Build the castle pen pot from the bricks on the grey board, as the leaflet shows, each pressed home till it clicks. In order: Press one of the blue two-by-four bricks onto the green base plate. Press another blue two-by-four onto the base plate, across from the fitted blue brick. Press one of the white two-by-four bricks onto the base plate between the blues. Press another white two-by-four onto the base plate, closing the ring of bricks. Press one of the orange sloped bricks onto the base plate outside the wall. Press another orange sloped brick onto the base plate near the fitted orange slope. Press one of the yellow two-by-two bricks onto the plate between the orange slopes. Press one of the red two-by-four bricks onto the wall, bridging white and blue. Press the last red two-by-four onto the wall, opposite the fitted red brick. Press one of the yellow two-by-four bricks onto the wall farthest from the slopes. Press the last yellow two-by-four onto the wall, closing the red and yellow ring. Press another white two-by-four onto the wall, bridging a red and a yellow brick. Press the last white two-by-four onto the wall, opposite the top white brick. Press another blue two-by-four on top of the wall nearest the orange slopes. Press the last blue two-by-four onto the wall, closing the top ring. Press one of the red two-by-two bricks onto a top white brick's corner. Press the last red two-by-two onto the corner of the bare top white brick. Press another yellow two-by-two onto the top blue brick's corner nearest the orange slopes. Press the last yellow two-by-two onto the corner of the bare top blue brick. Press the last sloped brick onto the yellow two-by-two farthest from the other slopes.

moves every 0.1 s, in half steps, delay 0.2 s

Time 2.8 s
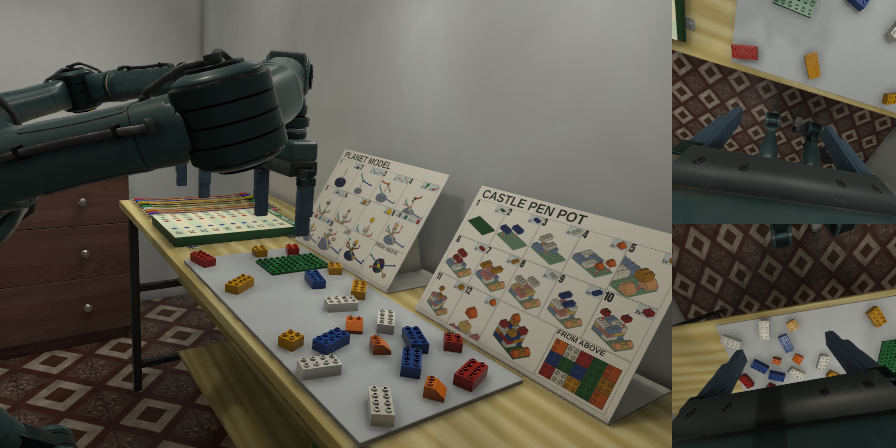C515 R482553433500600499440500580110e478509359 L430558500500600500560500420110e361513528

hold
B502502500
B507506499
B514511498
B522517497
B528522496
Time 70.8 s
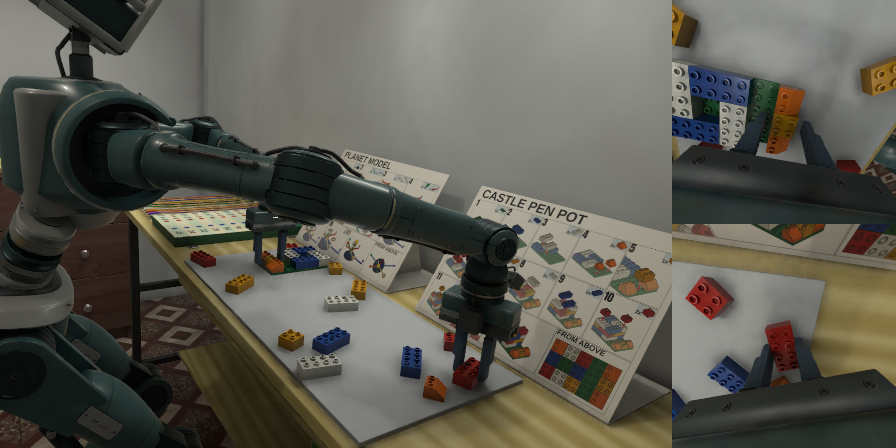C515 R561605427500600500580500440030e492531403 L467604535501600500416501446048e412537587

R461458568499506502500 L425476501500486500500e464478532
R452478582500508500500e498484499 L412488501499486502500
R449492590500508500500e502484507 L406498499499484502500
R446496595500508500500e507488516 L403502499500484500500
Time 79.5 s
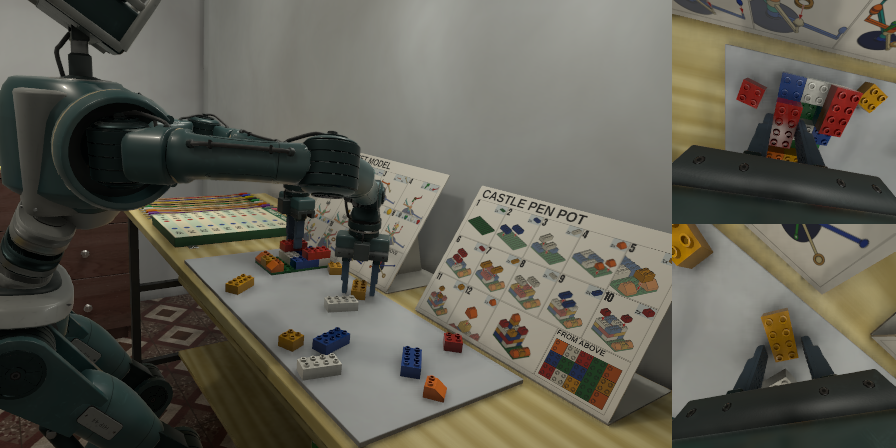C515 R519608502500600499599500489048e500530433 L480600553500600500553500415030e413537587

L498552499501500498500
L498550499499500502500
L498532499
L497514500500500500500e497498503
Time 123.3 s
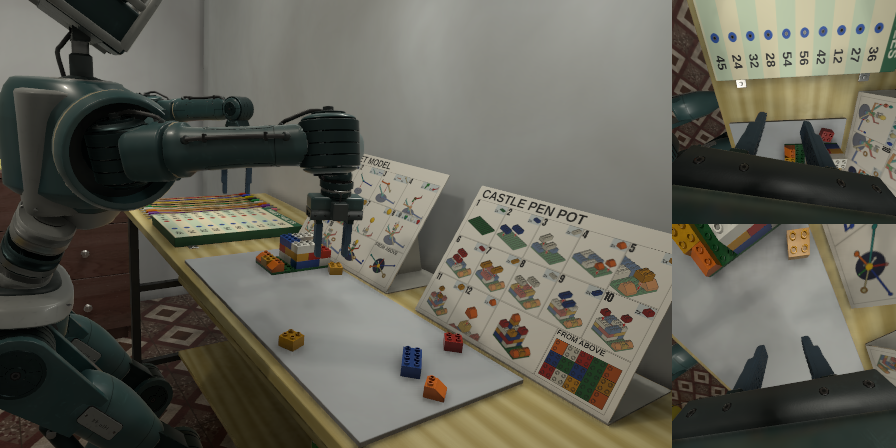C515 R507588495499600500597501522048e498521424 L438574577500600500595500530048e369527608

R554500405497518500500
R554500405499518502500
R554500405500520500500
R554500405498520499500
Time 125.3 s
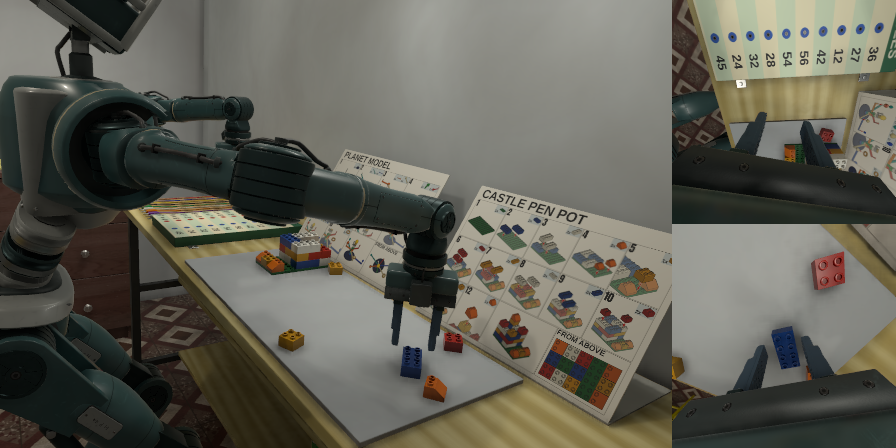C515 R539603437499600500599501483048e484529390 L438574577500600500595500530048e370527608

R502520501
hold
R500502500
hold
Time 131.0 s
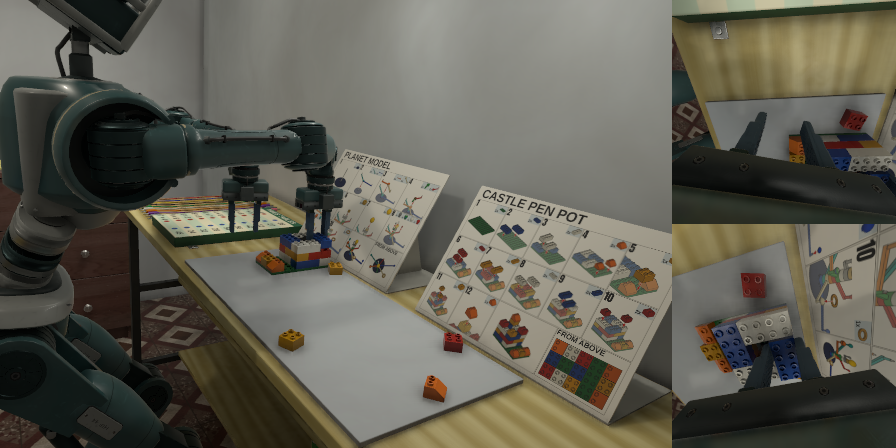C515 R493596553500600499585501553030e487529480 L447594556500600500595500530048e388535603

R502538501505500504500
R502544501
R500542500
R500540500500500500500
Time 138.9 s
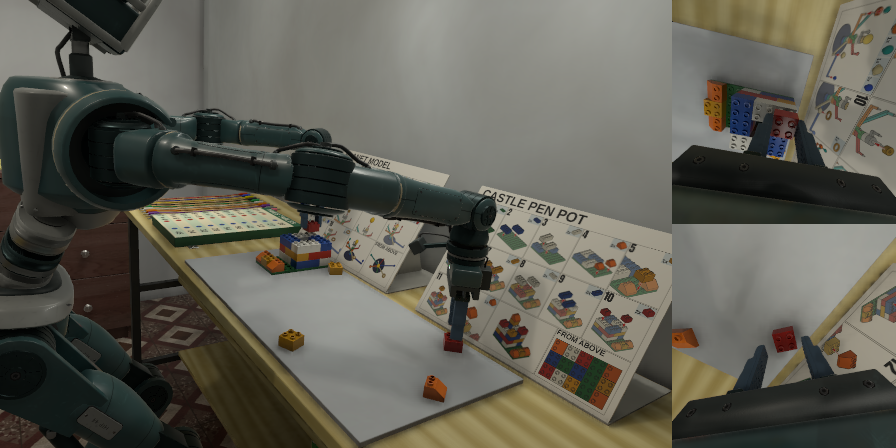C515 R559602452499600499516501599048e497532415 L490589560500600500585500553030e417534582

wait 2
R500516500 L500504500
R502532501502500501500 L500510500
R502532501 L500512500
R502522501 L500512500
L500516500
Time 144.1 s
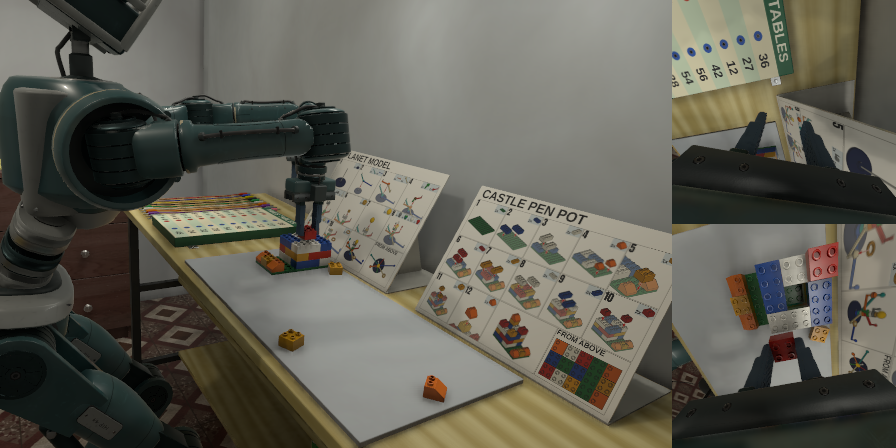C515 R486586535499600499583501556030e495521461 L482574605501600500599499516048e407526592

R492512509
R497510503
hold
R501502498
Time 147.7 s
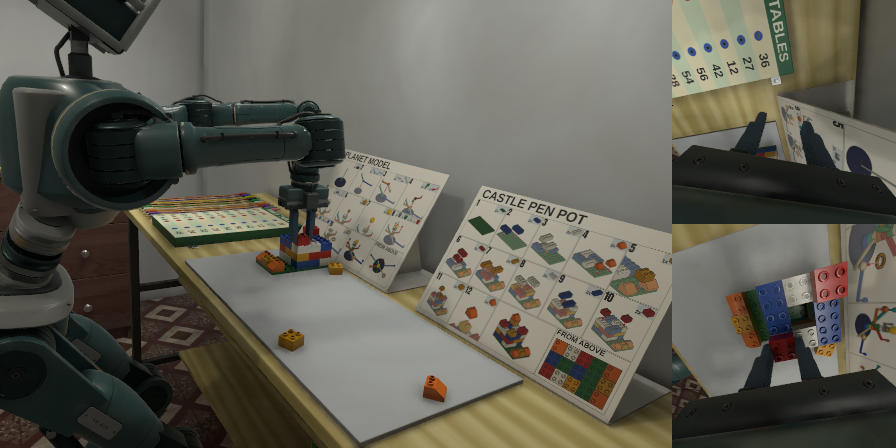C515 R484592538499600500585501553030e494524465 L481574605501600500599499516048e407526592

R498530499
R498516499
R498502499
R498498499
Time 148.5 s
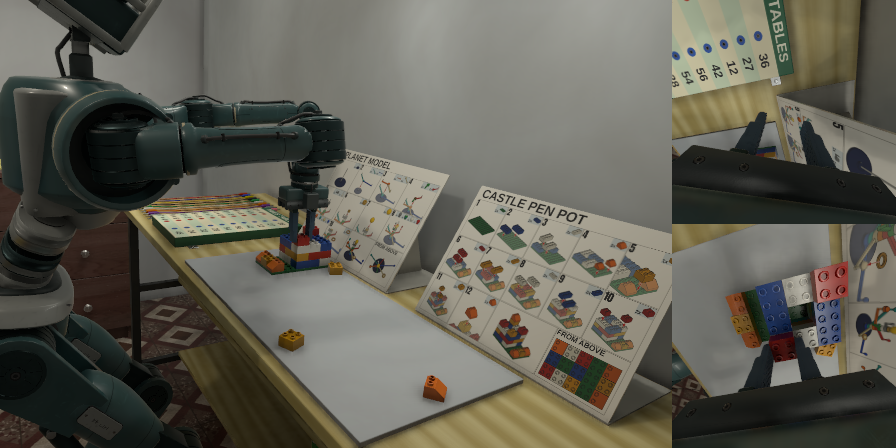C515 R484592538499600499585501553030e494524464 L481574605501600500599499516048e407526592

hold
hold
hold
R501496498
R501482498e500486497
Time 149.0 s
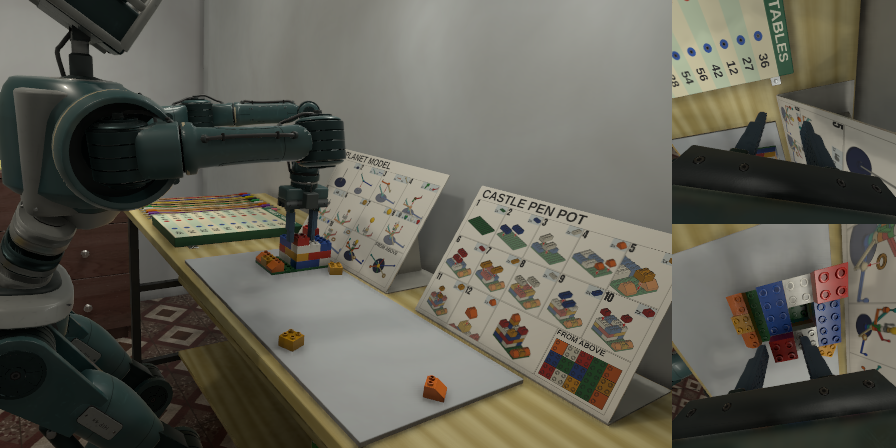C515 R484592538499600499585501553048e494524465 L482574605501600500599499516048e407526592

R501466496e500476490
R501462467500496500500e509476466
R503468436500492500500e518478433
R506480410500488500500
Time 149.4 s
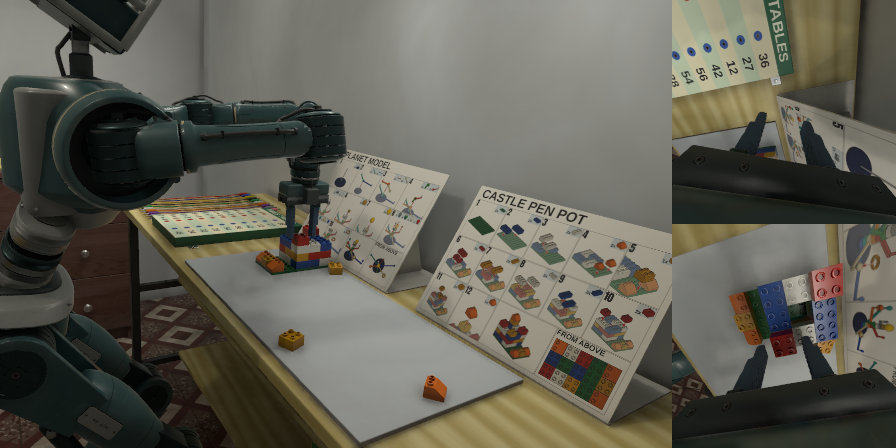C515 R484587537499600499584501554048e495520461 L481574605501600500599499516048e407526592

R506492397500486500500
R504498393499486502500
R505500391499486502500
R505500391500486500500
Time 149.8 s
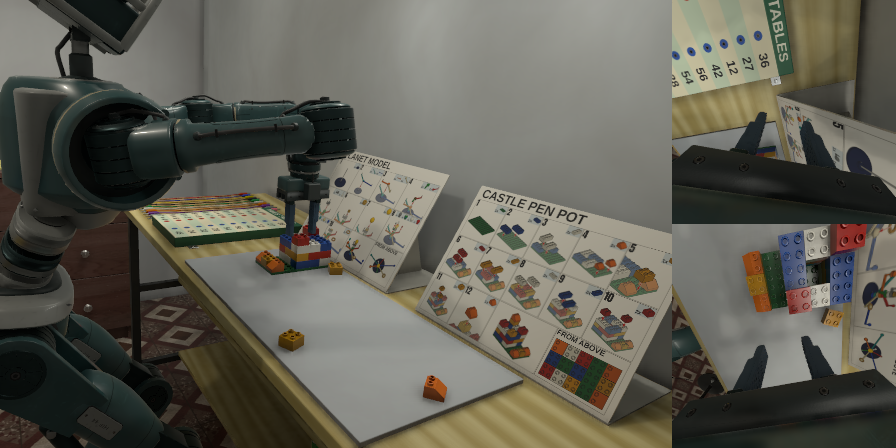C515 R485583514499600500578501562048e499518441 L482574605501600500599499516048e407526592

R506502390500486500500
R506502390499486502500e479504388
R506502390497486500500
R505500391497486500500
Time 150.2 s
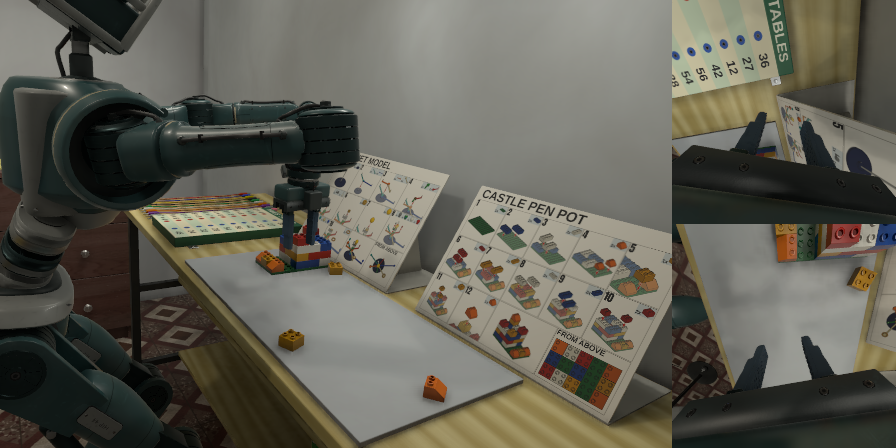C515 R486583493499600500572500569048e496519416 L482574605501600500599499516048e407526592

R505500391499486502500
R507500393500486500500
R505504394498486499500
R504516396498486499500
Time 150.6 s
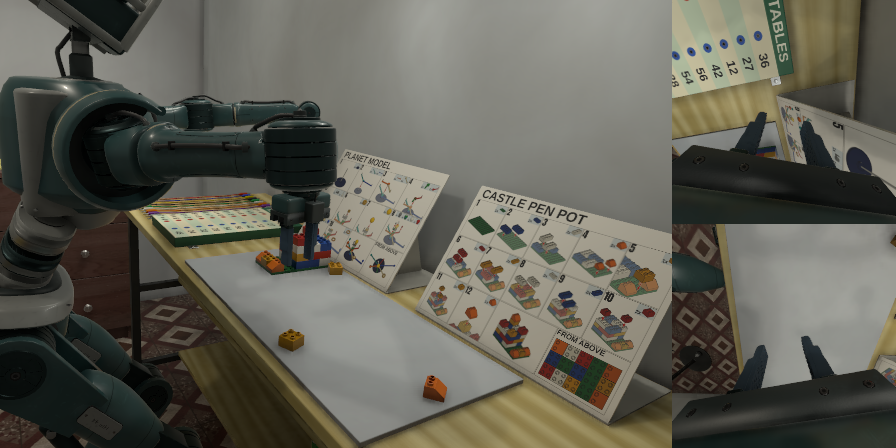C515 R487583470499600500565501576048e486524392 L482574605501600500599500516048e407526592

R505530401499486502500
R504548424499490502500
R503560448498494499500
R503560471498496499500
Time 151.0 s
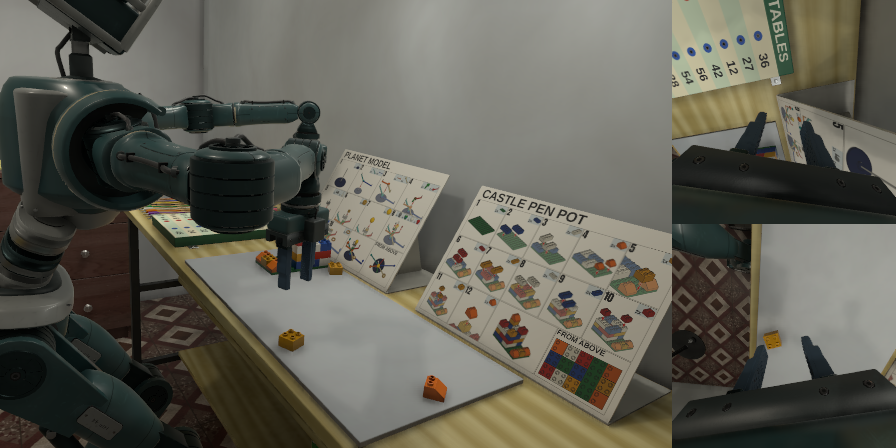C515 R488589447498600500556501583048e469531375 L481574605501600500599499516048e407526592

R501552486
R501538496
R500524500
R500512500
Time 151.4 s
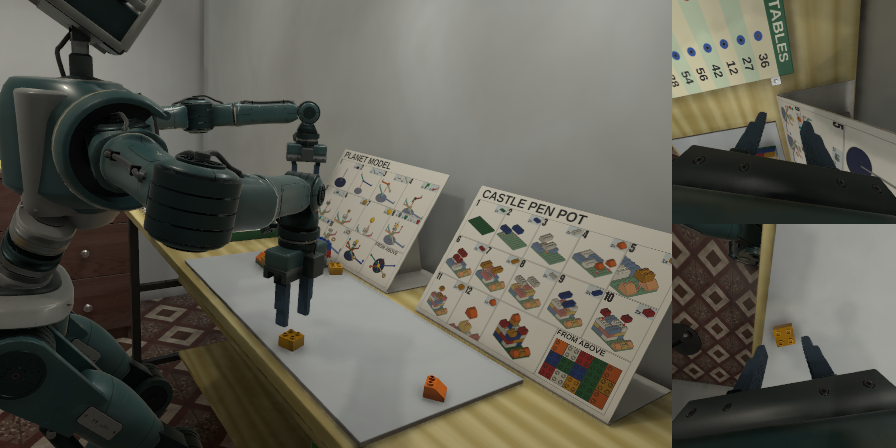C515 R488599443499600500554501584048e467532373 L482574605501600500599499516048e407526592

hold
hold
R500516503
R500530503500502500500
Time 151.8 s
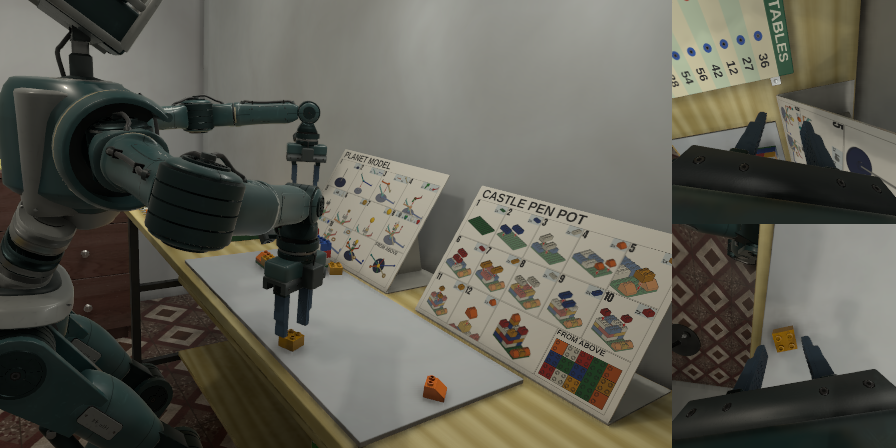C515 R488602443499600500554501584048e467532373 L482574605501600500599499516048e407526592

R499530502
R500520500
hold
R500502500
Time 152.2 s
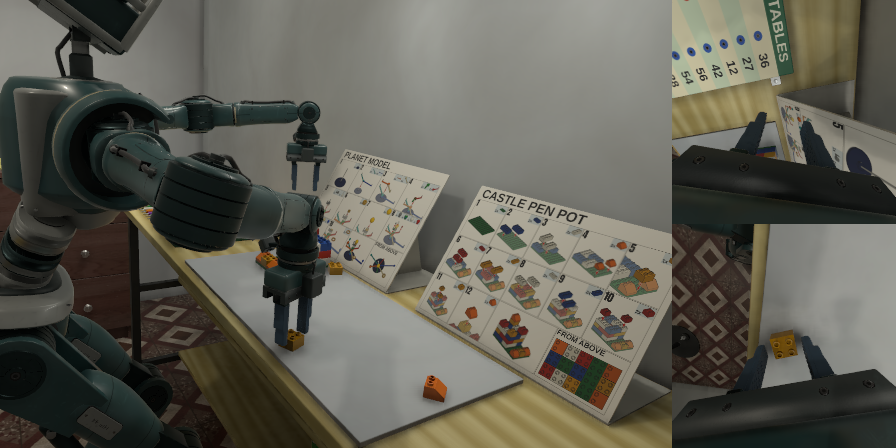C515 R488607444499600499555501583048e468533374 L482574605501600500599499516048e407526592

R500500500
hold
R500500500500500500460
R500500500500500500460
R500500500500500500460
R500500500500500500462
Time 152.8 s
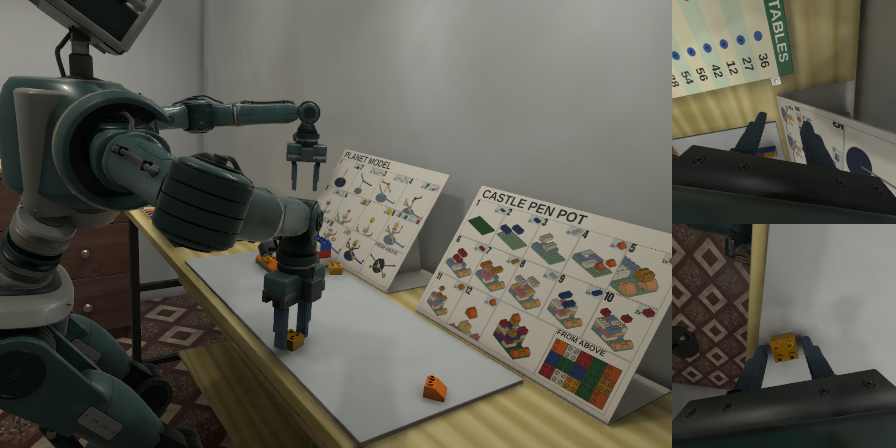C515 R488607444499600500555501583038e468533374 L482574605501600500599499516048e407526592

hold
hold
R500498500
R500482500
R500462503
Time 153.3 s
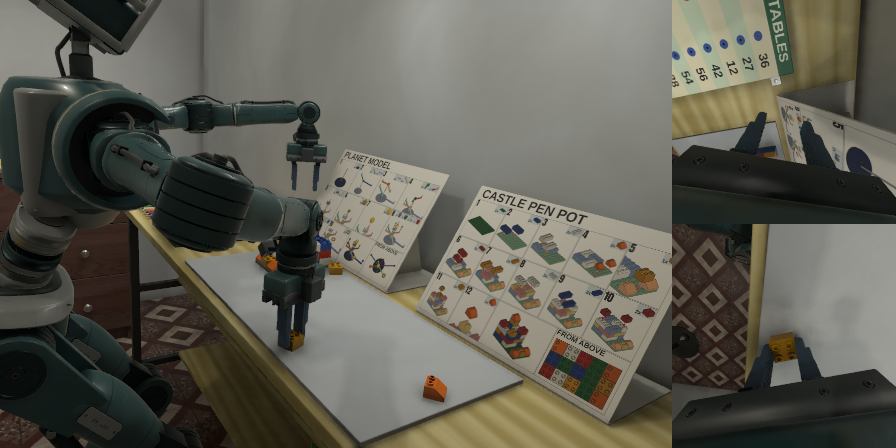C515 R488607444499600500555501583030e468533374 L482574605501600500599499516048e407526592

R499440507500502500500
R497426516
R495416535500504500500
R493420553500506500500
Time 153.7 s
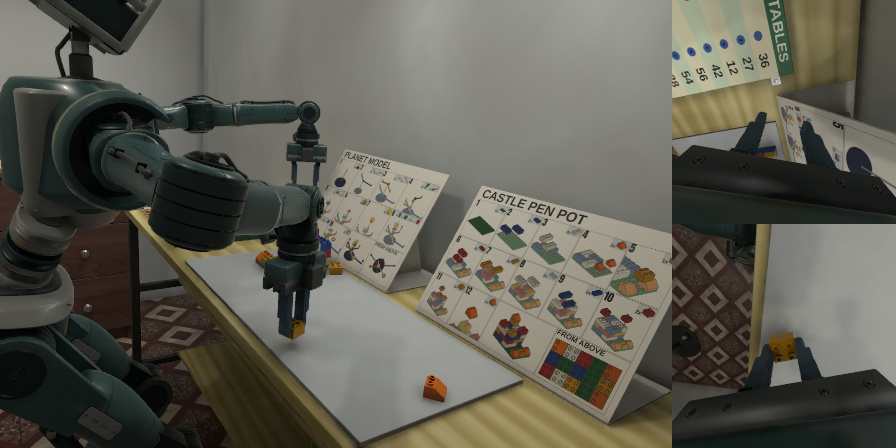C515 R488596445499600500556501583030e468532374 L481574605501600500599499516048e407526592

R491440575499508502500e566466561 Le498500499
R490464592499510502500
R488484601500512500500
R485498606502512501500
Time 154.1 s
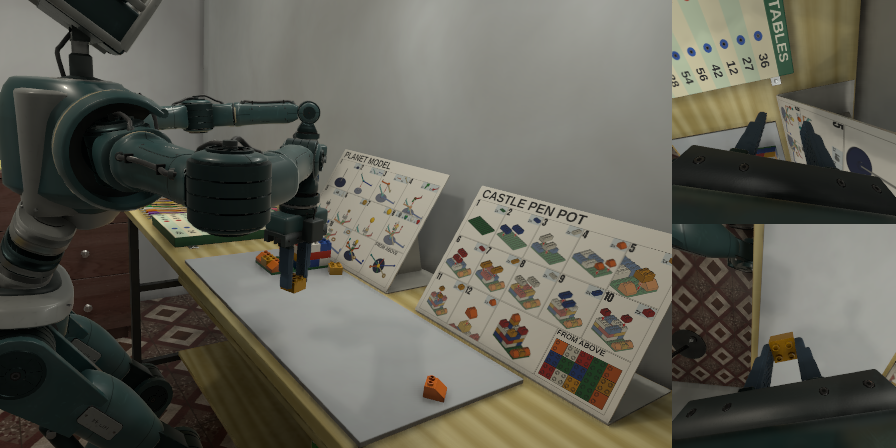C515 R486582460499600499561502579030e481525386 L481574605501600500599499516048e407526592

R487502605501512498500
R487502605501512498500e548474613
R487500605503512500500
R489498606502512501500
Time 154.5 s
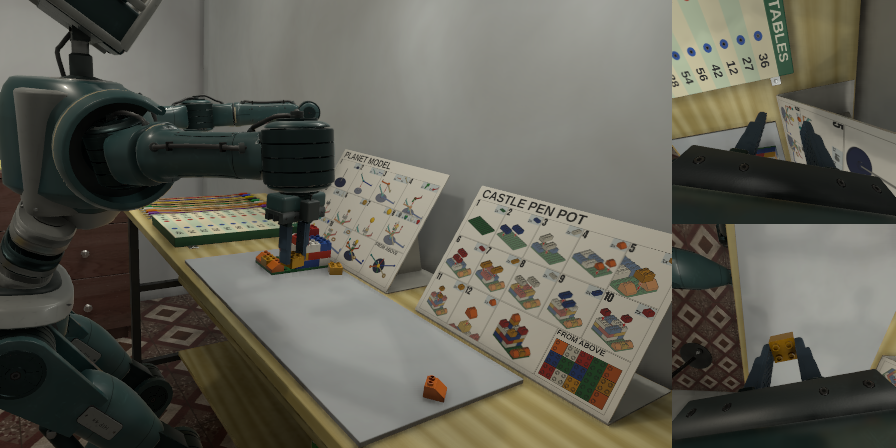C515 R484582479499600498567502574030e494520409 L482574605501600500599499516048e407526592

R487500605502510501500
R487500605500510500500
R487500605501512498500
R487500605501512498500e494492603
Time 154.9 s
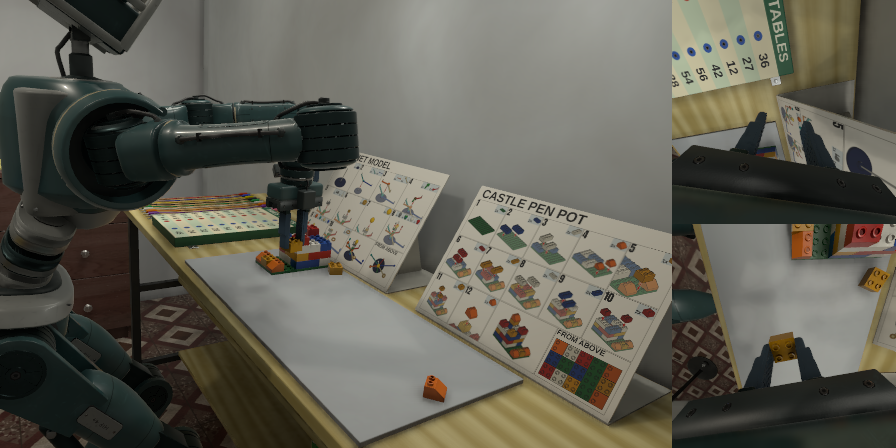C515 R481582505499600499574502568030e499518433 L482574605501600500599499516048e407526592

R489500604501512498500e487494600
R489500604501512498500e481502597
R489502604502512501500e475506595
R490502602502510501500
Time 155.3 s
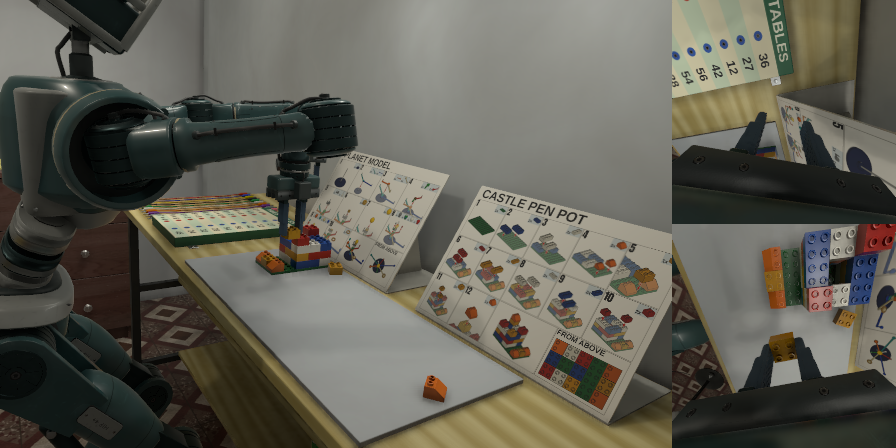C515 R478582528499600499580501561030e496517456 L481574605501600500599499516048e407526592

R490508589501510498500
R492512573501508498500
R497518552501506498500
R498524532
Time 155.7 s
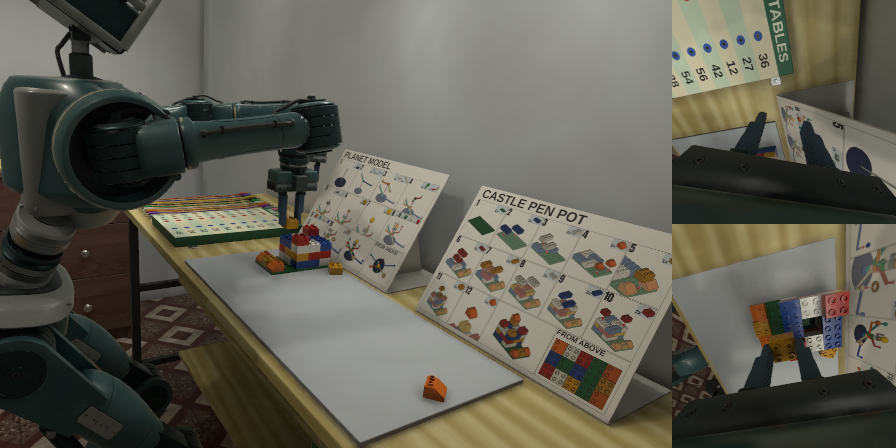C515 R476583545499600499584501555030e489519474 L481574605501600500599499516048e407526592

R500522516
R501516506
R500510500
R501506498
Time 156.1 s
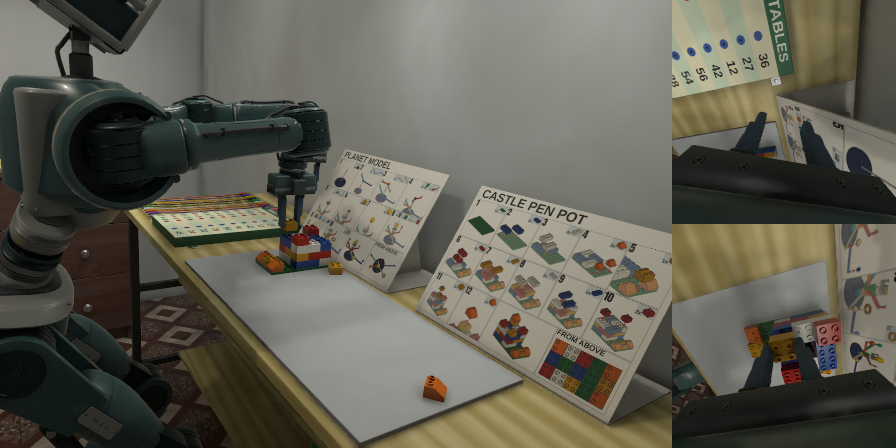C515 R476588552499600499584501553030e487522478 L482574605501600500599499516048e407526592

hold
hold
hold
hold
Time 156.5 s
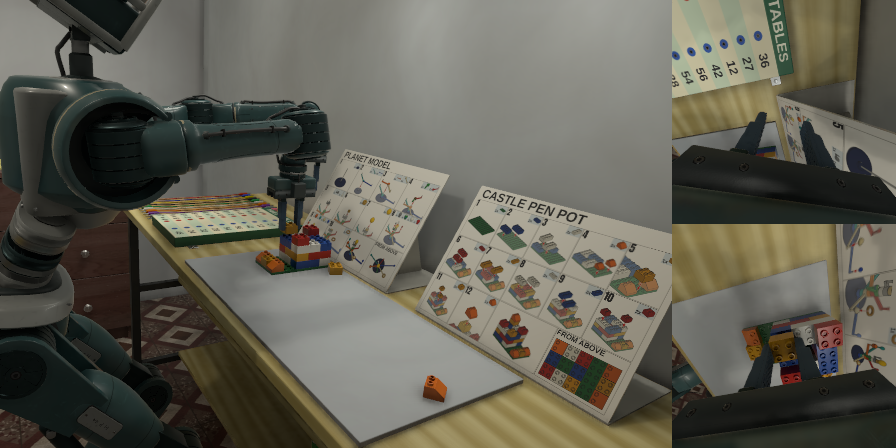C515 R476589551499600499584501554030e487523478 L482574605501600500599499516048e407526592

hold
R498504499
R498510499
R498512499
R498512499
R500516500
R500522500
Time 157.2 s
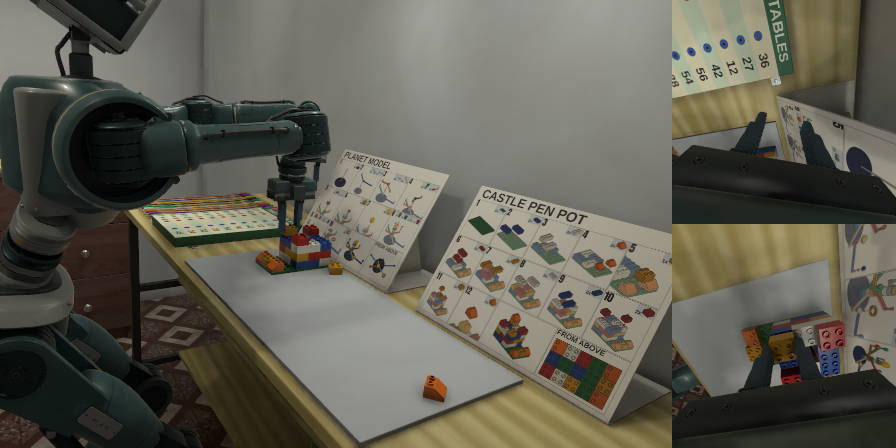C515 R476591551500600499584501554030e487524478 L482574605501600500599499516048e407526592

R500530500
R500534500
R500534500
R500532500
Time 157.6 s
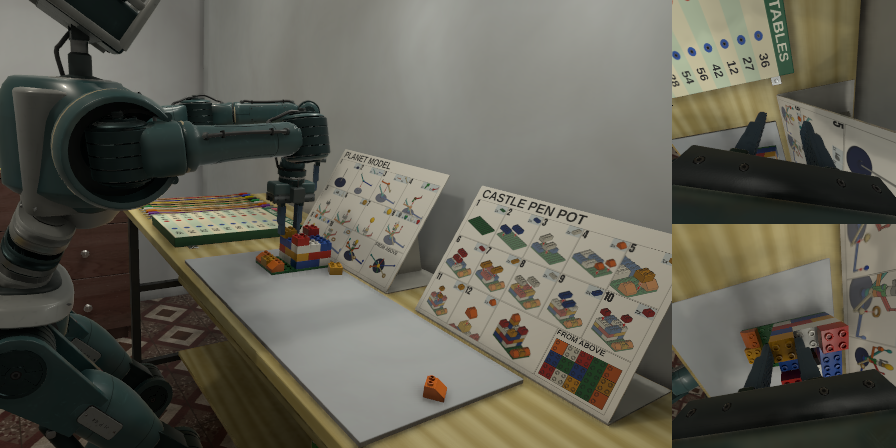C515 R475592551499600500585501553030e487524478 L481574605501600500599499516048e407526592

R500518500
R500504500
R500500500
hold
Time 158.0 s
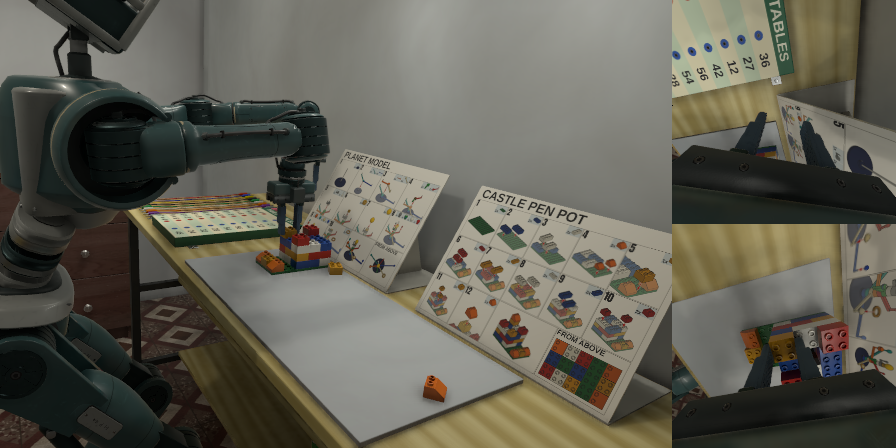C515 R475592551500600499585501553030e487524478 L481574605501600500599500516048e407526592

hold
hold
R500500500500500500518
hold
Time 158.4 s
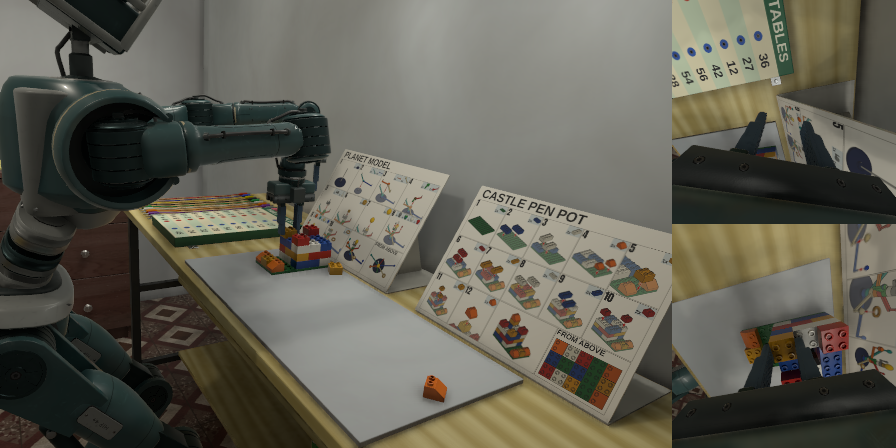C515 R475592551499600499584501553030e487524478 L481574605501600500599499516048e407526592

hold
hold
R500496500
R500482500
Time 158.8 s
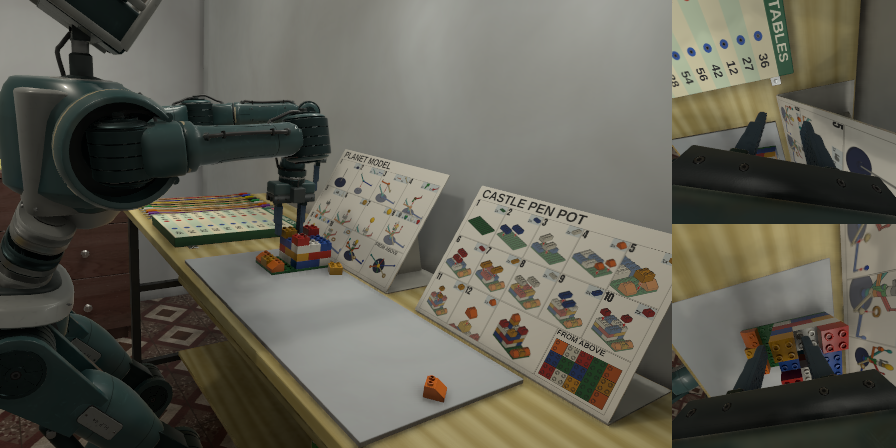C515 R475592551499600499585501553048e487524478 L482574605501600500599499516048e407526592

R502466494 L503502497
R515462471499496502500 L505506484
R529466444500492500500 L513510467502500501500
R543480421500490500500 L521518445
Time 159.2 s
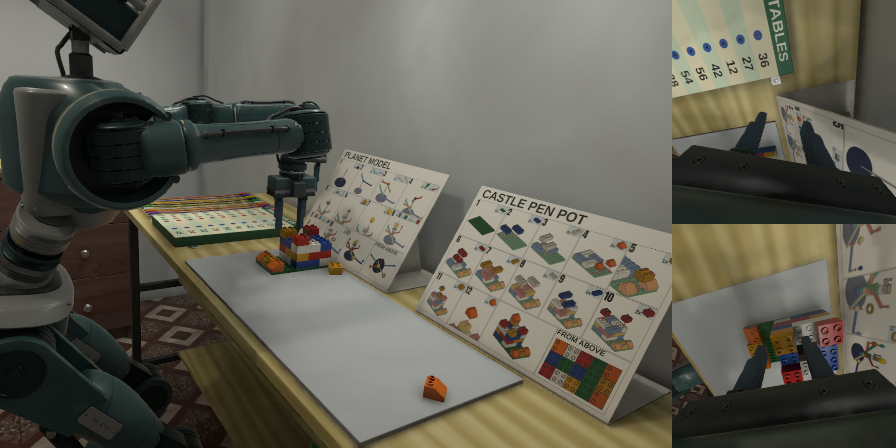C515 R477586549499600499584501554048e489521475 L482575604501600500599499516048e408527592

R548490408500488500500 L528522427e519504482
R549498404499486502500 L531524417
R549500404499486502500e525494402 L534520409
R550500402498486499500 L536520404
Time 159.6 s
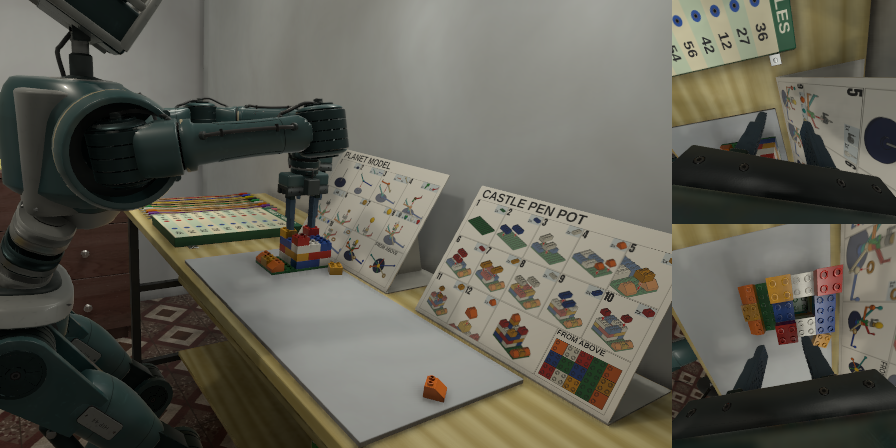C515 R488583528499600500578501563048e496519456 L488579587500600501599500516048e412528588

R549500404498486499500 L536516404
R548502405499486502500 L536514404
R549502404499488502500 L536514404
R550500402500488500500 L535512402
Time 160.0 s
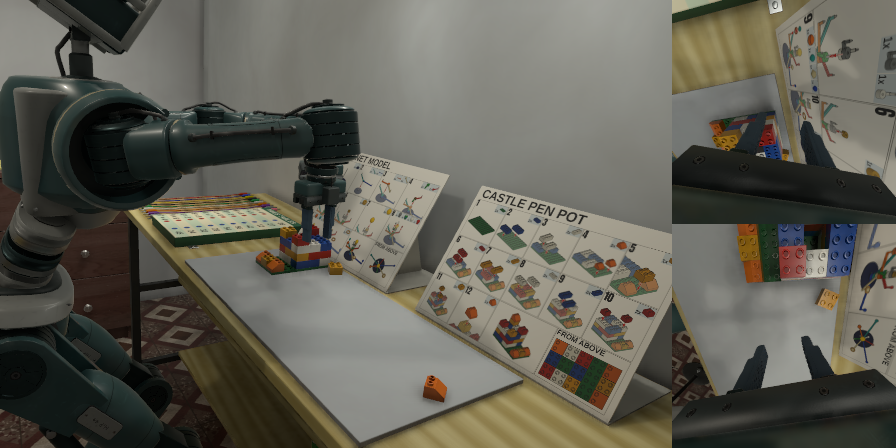C515 R497583510499600500572501570048e499519435 L495583569500600501599500516048e420530579

R549500404500486500500 L536512404e539500436
R548500405498486499500 L535518405
R548500405498486499500e477506420 L533526411
R549500404500486500500e471502421 L526542429500502500500
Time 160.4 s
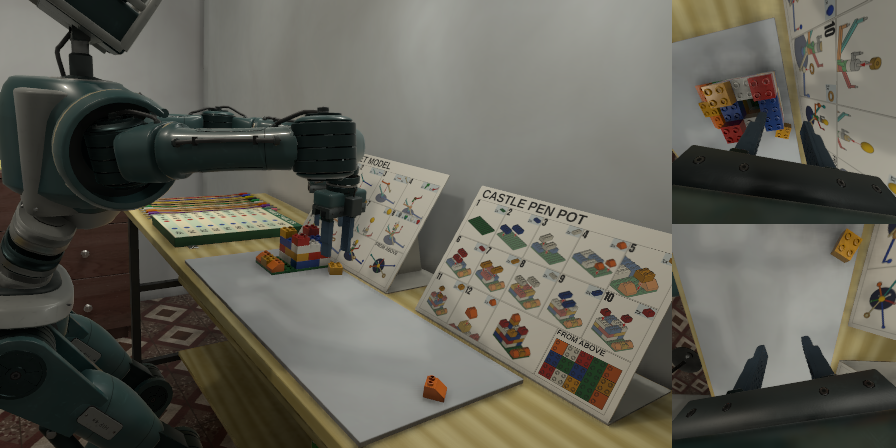C515 R508583486499600499563501577048e496521415 L503586545500600500599500516048e429531565

R549500404500488500500 L518554453
R549500404498488499500 L509558476
R549500404498486499500 L505550491
R548500405499486502500 L501536498
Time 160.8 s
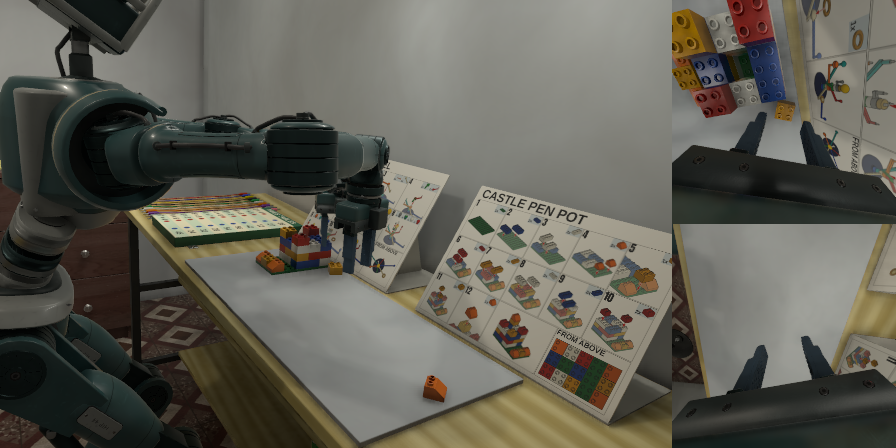C515 R519583465499600500556501583048e489523398 L507597536500600501599500515048e433537553

R548502405499486502500 L500524500
R548500405500486500500 L500512503
R549500404498486499500
R549500404498486499500
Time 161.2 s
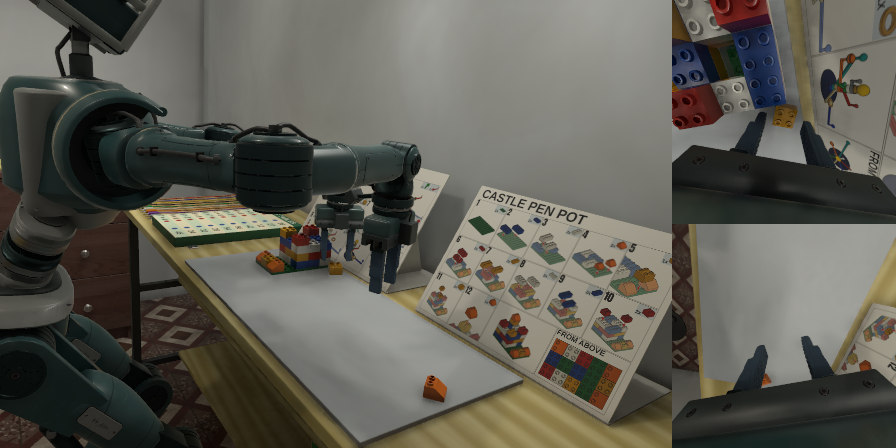C515 R529583444499600500547501588048e483526388 L507602536500600501599500515048e433540552

R549502404498486499500
R547514407500486500500
R543530411500488500500
R534548432498490499500
